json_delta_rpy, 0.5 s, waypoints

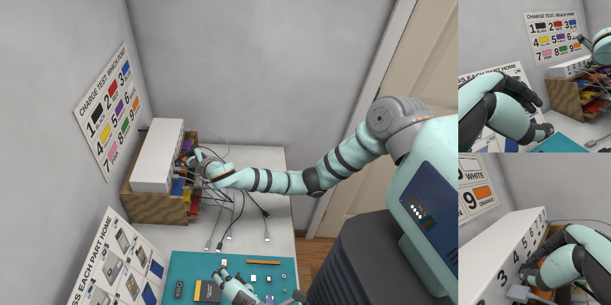R 541 -464 193, 83 -31 -47, -32 -95 5, 1, tips 12 30 104, 13 50 106, 5 38 53. L 451 -65 208, 3 -72 -69, -78 42 -47, 26, tips 13 -20 104, 18 -58 105, 4 -58 105. Base. Camera 509 192 875, -14 -69 -71, -98 19 0

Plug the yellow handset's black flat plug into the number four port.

{"right": {"position": {"x": 7.8, "y": -1.6, "z": -2.0}, "rotation": {"roll": 0.1, "pitch": 0.0, "yaw": 0.1}, "grip": 0.00, "thumb": {"thumb_x": 6.6, "thumb_y": 29.0, "thumb_z": -15.0}, "index": {"index_x": 5.7, "index_y": -29.2, "index_z": -16.0}, "middle": {"middle_x": 0.0, "middle_y": 0.0, "middle_z": -0.1}}, "left": {"position": {"x": 1.4, "y": -0.4, "z": -0.4}, "rotation": {"roll": 0.1, "pitch": 0.1, "yaw": 0.0}, "thumb": {"thumb_x": 0.1, "thumb_y": 0.3, "thumb_z": 0.1}, "index": {"index_x": 0.0, "index_y": -0.2, "index_z": 0.0}, "middle": {"middle_x": 0.0, "middle_y": 0.8, "middle_z": 0.1}}, "base": {"forward": 0.0, "left": 0.3, "turn_left": 0.0}}
